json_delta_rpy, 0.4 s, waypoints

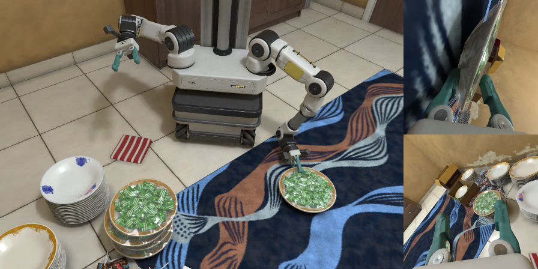R 371 -305 530, 94 19 -29, 8 -93 -37, 72. L 348 383 40, 91 31 -27, 26 8 96, 30. Camera 1278 75 1101, -72 -9 -69, -13 99 1

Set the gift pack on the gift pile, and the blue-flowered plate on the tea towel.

{"right": {"position": {"x": 0.0, "y": -0.1, "z": -0.1}}, "left": {"position": {"x": -115.2, "y": 16.3, "z": -0.2}, "rotation": {"roll": -0.3, "pitch": 0.5, "yaw": -17.9}, "grip": 0.00}}
